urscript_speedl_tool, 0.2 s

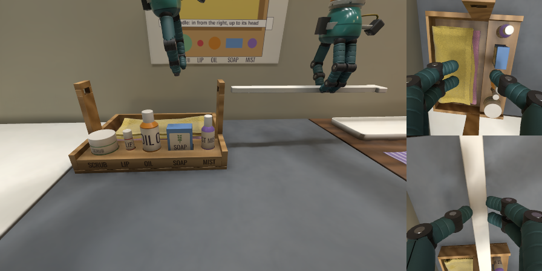R 281 78 440, -2 100 0, 2 0 -100, 16, tips 0 -11 143, 12 22 146, -12 24 145. L -57 34 421, 11 99 10, 6 9 -99, 40, tips 0 29 146, 12 -28 147, -12 -28 147. Base. Head -9 26. Camera 999, 0 43 90, 100 0 0

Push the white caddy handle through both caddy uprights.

speedl(in_tool([-0.024, -0.021, 0.002, 0.00, 0.07, 0.14]), a=5) # right
rq_move(252) # right
set_thumb([0.000, 0.000, 0.000]) # right
set_index([0.000, 0.000, 0.000]) # right
set_middle([0.000, 0.000, 0.000]) # right
speedl(in_tool([0.000, 0.000, 0.000, 0.00, 0.00, 0.00]), a=5) # left
rq_move(175) # left
set_thumb([0.000, 0.000, 0.000]) # left
set_index([0.000, 0.000, 0.000]) # left
set_middle([0.000, 0.000, 0.000]) # left
set_base([0.000, 0.000, 0.00])
set_head([0.00, 0.00])
